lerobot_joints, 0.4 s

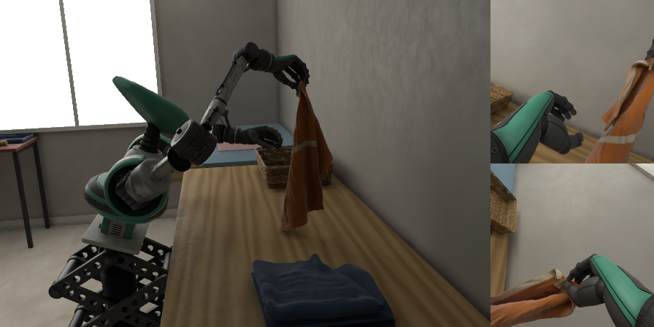R joints 148 38 -78 78 91 -64 -10, 627 -106 1270, 67 -2 -74, 50 76 42, 0, tips 21 46 121, 21 65 127, 4 57 125, -12 53 122, -27 56 109. L joints 112 55 -73 136 28 -69 136, 560 37 1063, 58 -72 -37, -81 -50 -29, 36, tips 15 -22 124, 21 -72 126, 4 -72 126, -12 -73 122, -28 -75 109. Torso joints 103. Base. Camera 340 -1576 1393, 7 97 -24, 100 -8 -4
{"right_j1.pos": 148.4, "right_j2.pos": 37.6, "right_j3.pos": -77.8, "right_j4.pos": 78.3, "right_j5.pos": 90.9, "right_j6.pos": -64.3, "right_j7.pos": -10.3, "right_grip.pos": 0, "right_thumb_x.pos": 21.1, "right_thumb_y.pos": 45.9, "right_thumb_z.pos": 121.2, "right_index_x.pos": 21.3, "right_index_y.pos": 64.8, "right_index_z.pos": 126.6, "right_middle_x.pos": 4.0, "right_middle_y.pos": 57.2, "right_middle_z.pos": 125.1, "right_ring_x.pos": -12.4, "right_ring_y.pos": 53.4, "right_ring_z.pos": 121.9, "right_little_x.pos": -27.4, "right_little_y.pos": 55.6, "right_little_z.pos": 109.3, "left_j1.pos": 111.7, "left_j2.pos": 55.3, "left_j3.pos": -73.0, "left_j4.pos": 136.0, "left_j5.pos": 27.6, "left_j6.pos": -68.6, "left_j7.pos": 136.4, "left_grip.pos": 37, "left_thumb_x.pos": 15.3, "left_thumb_y.pos": -21.6, "left_thumb_z.pos": 124.3, "left_index_x.pos": 21.0, "left_index_y.pos": -72.3, "left_index_z.pos": 125.5, "left_middle_x.pos": 4.2, "left_middle_y.pos": -72.2, "left_middle_z.pos": 125.6, "left_ring_x.pos": -12.4, "left_ring_y.pos": -72.9, "left_ring_z.pos": 121.8, "left_little_x.pos": -27.6, "left_little_y.pos": -74.8, "left_little_z.pos": 109.4, "t1.pos": 102.8, "forward.pos": 0.0, "left.pos": 0.0, "turn_left.pos": 0.0}

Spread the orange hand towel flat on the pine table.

{"right_j1.pos": 148.1, "right_j2.pos": 37.7, "right_j3.pos": -77.8, "right_j4.pos": 78.4, "right_j5.pos": 90.7, "right_j6.pos": -64.0, "right_j7.pos": -10.4, "right_grip.pos": 0, "right_thumb_x.pos": 19.2, "right_thumb_y.pos": 68.7, "right_thumb_z.pos": 108.9, "right_index_x.pos": 20.0, "right_index_y.pos": 40.9, "right_index_z.pos": 117.7, "right_middle_x.pos": 4.4, "right_middle_y.pos": 50.4, "right_middle_z.pos": 121.1, "right_ring_x.pos": -12.4, "right_ring_y.pos": 54.2, "right_ring_z.pos": 121.9, "right_little_x.pos": -27.4, "right_little_y.pos": 55.6, "right_little_z.pos": 109.3, "left_j1.pos": 113.9, "left_j2.pos": 46.4, "left_j3.pos": -72.6, "left_j4.pos": 133.2, "left_j5.pos": 31.3, "left_j6.pos": -82.3, "left_j7.pos": 146.4, "left_grip.pos": 37, "left_thumb_x.pos": 15.4, "left_thumb_y.pos": -21.4, "left_thumb_z.pos": 124.3, "left_index_x.pos": 21.0, "left_index_y.pos": -72.2, "left_index_z.pos": 125.7, "left_middle_x.pos": 4.3, "left_middle_y.pos": -71.7, "left_middle_z.pos": 125.1, "left_ring_x.pos": -12.5, "left_ring_y.pos": -73.7, "left_ring_z.pos": 121.8, "left_little_x.pos": -27.7, "left_little_y.pos": -75.5, "left_little_z.pos": 109.4, "t1.pos": 101.9, "forward.pos": 0.1, "left.pos": 0.0, "turn_left.pos": 0.0}
